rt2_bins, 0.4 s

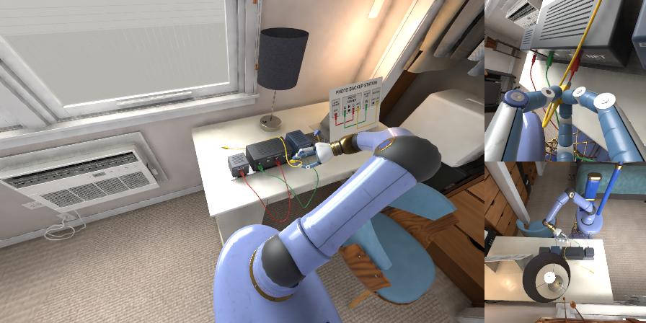R 400 -269 106, 38 74 -56, -17 -54 -83, 3, tips 0 -13 144, 3 2 141, -10 7 144. Base. Camera 14 126 654, 63 -22 -75, -33 -95 0

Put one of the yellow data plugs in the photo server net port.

0 128 129 117 145 81 97 255 128 129 127 128 128 128 128 128 128 128 128 128
